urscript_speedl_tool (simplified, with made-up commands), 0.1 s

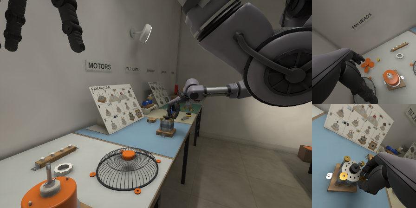R 119 254 886, 0 100 0, -72 0 70, 12, tips 15 33 123, 22 60 124, 5 60 124, -11 40 63, -27 38 57. L -163 -34 215, 0 100 0, 99 0 -16, 96, tips 15 12 123, 26 -105 124, 5 -106 125, -16 -106 122, -40 -102 103. Base. Camera 360, 1 20 98, 100 -5 0

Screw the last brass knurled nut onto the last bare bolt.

right: speedl(in_tool([-0.002, 0.004, 0.003, -0.04, 0.01, 2.09]), a=5)
right: rq_move(255)
right: set_thumb([0.000, 0.000, 0.000])
right: set_index([0.000, 0.000, 0.000])
right: set_middle([0.000, 0.000, 0.000])
right: set_ring([0.000, 0.000, 0.000])
right: set_little([0.000, 0.000, 0.000])
left: speedl(in_tool([0.000, 0.000, 0.000, 0.00, 0.00, 0.00]), a=5)
left: rq_move(0)
left: set_thumb([0.000, 0.000, 0.000])
left: set_index([0.000, 0.000, 0.000])
left: set_middle([0.000, 0.000, 0.000])
left: set_ring([0.000, 0.000, 0.000])
left: set_little([0.000, 0.000, 0.000])
set_base([0.000, 0.000, 0.00])
